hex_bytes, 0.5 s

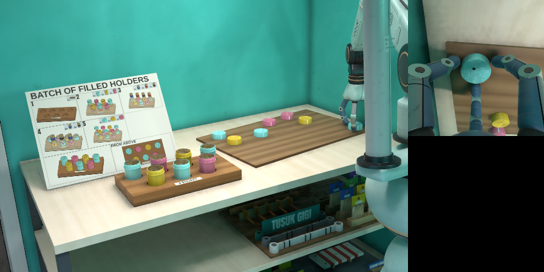R 515 573 1721, 0 100 0, -99 0 -13, 56, tips 0 -37 147, 31 18 147, -31 18 147. Base. Camera 602, -2 33 95, 100 5 0

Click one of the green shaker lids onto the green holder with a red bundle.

806803808800800800C8A8008717E277C7B27D08837B27D1800800800
